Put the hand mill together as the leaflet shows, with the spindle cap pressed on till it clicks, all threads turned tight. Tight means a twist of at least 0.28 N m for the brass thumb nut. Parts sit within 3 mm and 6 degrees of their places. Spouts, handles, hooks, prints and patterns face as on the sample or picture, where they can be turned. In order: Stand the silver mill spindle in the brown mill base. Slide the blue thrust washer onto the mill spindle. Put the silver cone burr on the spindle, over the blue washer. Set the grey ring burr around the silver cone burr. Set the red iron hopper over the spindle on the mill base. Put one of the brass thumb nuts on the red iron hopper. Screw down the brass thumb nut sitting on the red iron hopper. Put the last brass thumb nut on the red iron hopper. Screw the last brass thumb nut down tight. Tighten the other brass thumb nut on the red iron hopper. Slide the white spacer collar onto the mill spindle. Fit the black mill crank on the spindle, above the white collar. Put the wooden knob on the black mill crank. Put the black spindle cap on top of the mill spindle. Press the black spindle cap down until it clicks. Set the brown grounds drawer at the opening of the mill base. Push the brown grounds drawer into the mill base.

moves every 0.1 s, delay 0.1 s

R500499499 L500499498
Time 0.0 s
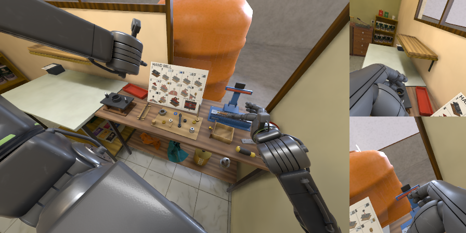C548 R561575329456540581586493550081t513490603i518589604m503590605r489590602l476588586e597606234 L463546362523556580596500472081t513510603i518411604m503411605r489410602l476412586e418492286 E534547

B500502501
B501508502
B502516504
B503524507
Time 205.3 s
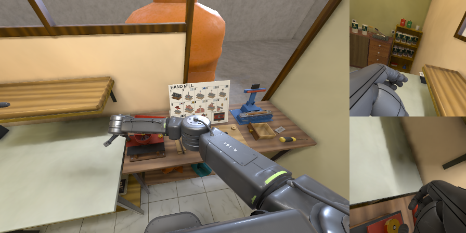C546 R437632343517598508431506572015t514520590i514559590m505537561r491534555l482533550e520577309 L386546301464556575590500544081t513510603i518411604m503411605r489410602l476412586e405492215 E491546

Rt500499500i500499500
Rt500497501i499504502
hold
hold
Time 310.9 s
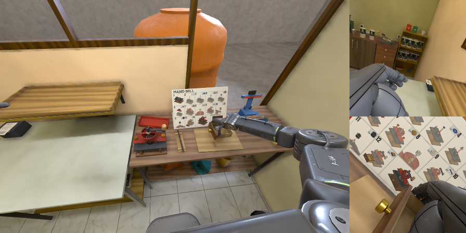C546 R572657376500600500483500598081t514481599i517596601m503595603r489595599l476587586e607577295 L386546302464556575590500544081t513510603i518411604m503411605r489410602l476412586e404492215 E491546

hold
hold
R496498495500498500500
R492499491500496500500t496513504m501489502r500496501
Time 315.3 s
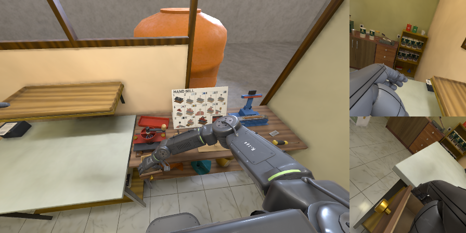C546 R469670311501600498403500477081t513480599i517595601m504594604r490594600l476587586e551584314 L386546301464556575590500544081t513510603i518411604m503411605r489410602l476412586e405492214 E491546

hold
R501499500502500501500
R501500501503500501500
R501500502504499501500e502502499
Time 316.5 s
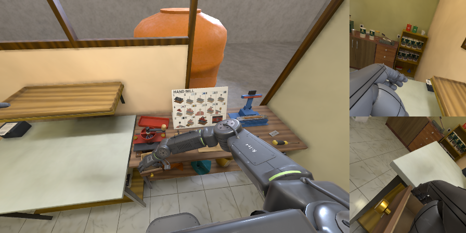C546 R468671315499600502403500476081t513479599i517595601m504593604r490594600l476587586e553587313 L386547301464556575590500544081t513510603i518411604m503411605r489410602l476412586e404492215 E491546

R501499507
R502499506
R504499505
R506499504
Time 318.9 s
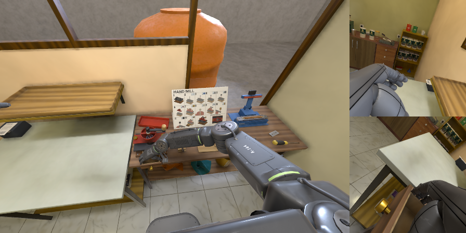C546 R467671325500600502401500484081t514480599i518595601m504594604r490594600l476587586e551589312 L386547302464556575590500544081t513510603i518411604m503411605r489410602l476412586e405492215 E491546

R500499507501502501500t497512504
R500499507
R500499506
R500500506500501500500
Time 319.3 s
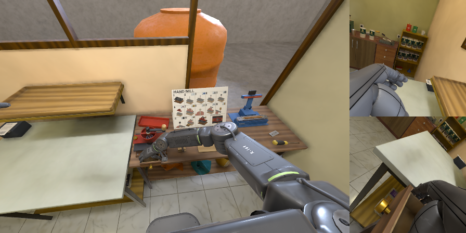C546 R466671327500600503401500486081t514480599i518595601m504594604r490594600l476587586e550589312 L386547302464556575590500544081t513510603i518411604m503411605r489410602l476412586e405492215 E491546

R499500506
R499500506500501500500
R499499506t496512504
R499499506500502500500
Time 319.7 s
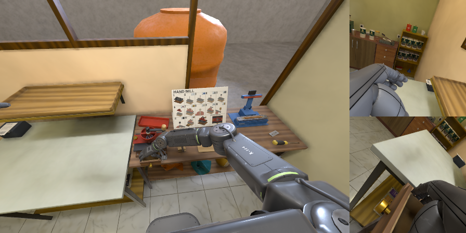C546 R465671329500600502401500487081t514480599i517595601m503594604r490593600l476587586e548590311 L386547301464556575590500544081t513510603i518411604m503411605r489410602l476412586e405492215 E491546

R499499505
hold
hold
hold
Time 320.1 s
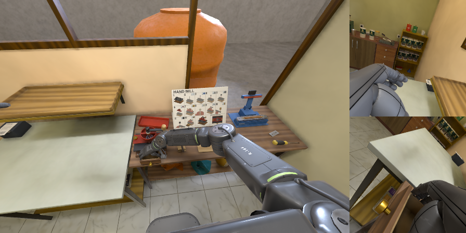C546 R465672331500600502401500488081t513479599i517595601m503593604r489593600l476587586e547591311 L386547301464556575590500544081t513510603i518411604m503411605r489410602l476412586e405492214 E491546

hold
Rt497506502i500495502m500495501r500498501
R501498499t500501500i500500501m500500501r500500501
Rt500499499i500501499m500501499r500501499l500501500
R501496500t500498499i500501499m500501499r500501499l500502499
R501492500t500497498i500501498m500502498r500502498l500503498
R501486499t500497498i500503498m500503498r500503498l500503498e504488507
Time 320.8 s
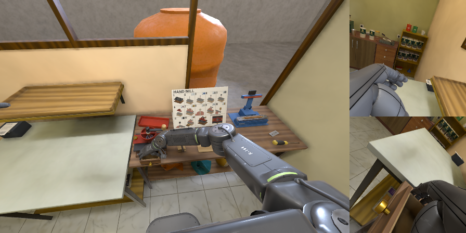C546 R465671331500600502401500488081t513478598i517597600m503595603r489595599l476588586e547590311 L386547301464556575590500544081t513510603i518411604m503411605r489410602l476412586e405492215 E491546

R501477499t497495496i500508495m500509493r500509494l500509493
R502471497500503501500t497497497i500506496
R503475493500509503500t499499498
R504485486500516505500t501501500l500504496e516482508
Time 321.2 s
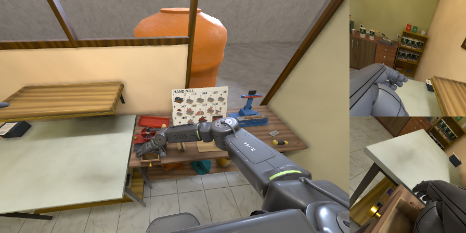C546 R465664331500600503401500490081t511473594i517603596m503603597r489603594l476596579e549586313 L386546301464556575590500544081t513510603i518411604m503411605r489410602l476412586e405492214 E491546

R505495481499521506500r500501499l499504496e519498501
R504501477498524507500
R504504477498525508500
R503504479498526509500
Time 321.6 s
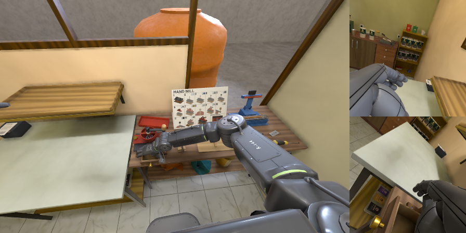C546 R466663325494600502401494514081t512474594i517604595m503605596r489605593l476600576e557587313 L386547301464556575590500544081t513510603i518411604m503411605r489410602l476412586e405492214 E491546

R504504481499526509500l500501499
R504504483500527508500
R504505482500527508500
R505505483500527507500
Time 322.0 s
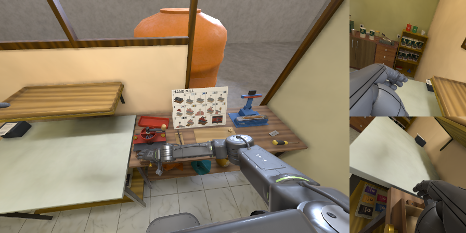C546 R466664320487599503408487537081t512474594i517604595m503605596r489605593l476601575e564599305 L386547302464556575590500544081t513510603i518411604m503411605r489410602l476412586e404492215 E491546

R505505482500526508500
R505505482500526508500
R505506481500526508500e502534455
R504506481499526507500
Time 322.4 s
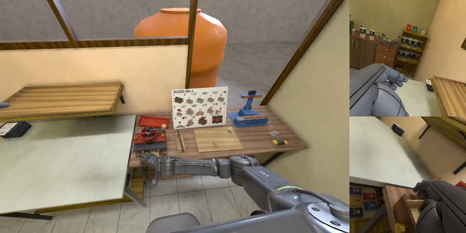C546 R467666314479598507426479564081t512474594i517604595m503605596r489605593l476601575e568615287 L386547302464556575590500544081t513510603i518411604m503411605r489410602l476412586e404492215 E491546

R504506480499526507500
R503505480499526507500
R504506479500526507500
R504506479500526507500
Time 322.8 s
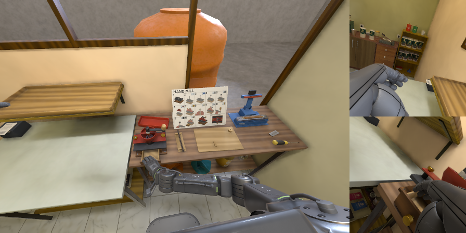C546 R468668308475596512448476582081t512474594i517604595m503605596r489605593l476601575e566623274 L386546302464556575590500544081t513510603i518411604m503411605r489410602l476412586e404492215 E491546

R504508479500525507500
R503512480499525507500
R503522483499521506500e485510465
R502530487500517505500e485507473
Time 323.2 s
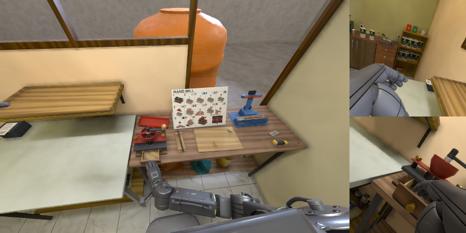C546 R469670303472594518471474592081t512474594i517604595m503605596r489605593l476601575e563627263 L386546302464556575590500544081t513510603i518411604m503411605r489410602l476412586e404492215 E491546

R502531491e488503484
R501526495500505502500
R501516497500502501500
hold
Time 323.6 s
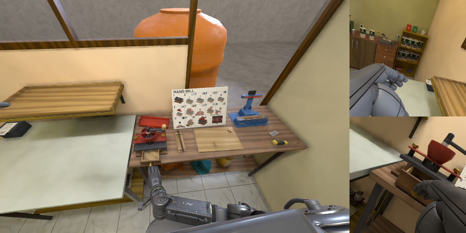C546 R469679301471593521482473595081t512474594i517604595m503605596r489605593l476601575e559629256 L386547302464556575590500544081t513510603i518411604m503411605r489410602l476412586e404492215 E491546

hold
hold
R501500500
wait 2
R501499502
R501499504
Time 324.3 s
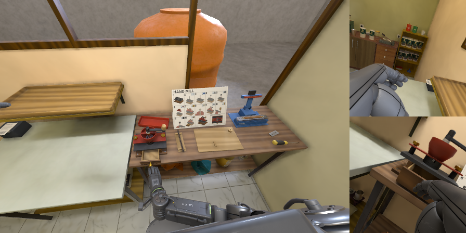C546 R469681301471593521483473595081t512474594i517604595m503605596r489605593l476601575e559629256 L386547302464556575590500544081t513510603i518411604m503411605r489410602l476412586e404492215 E491546

R500500508
R499500512
R499500515
R499500517
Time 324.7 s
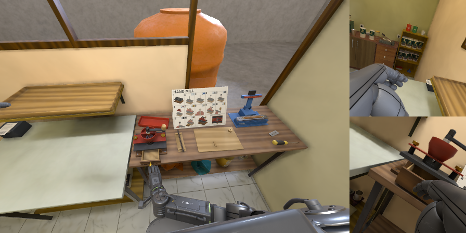C546 R469681303471593521483473595081t512474594i517604595m503604596r489605593l476601575e558629257 L386547302464556575590500544081t513510603i518411604m503411605r489410602l476412586e404492215 E491546

R499500518
R499499519
R499499520
R499499519
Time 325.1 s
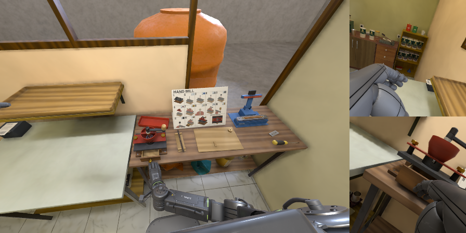C546 R468681309471593521483473595081t512474594i517604595m503604596r489605593l476601575e556628260 L386547302464556575590500544081t513510603i518411604m503411605r489410602l476412586e404492215 E491546

R499499516m500501499
R500499512
hold
hold
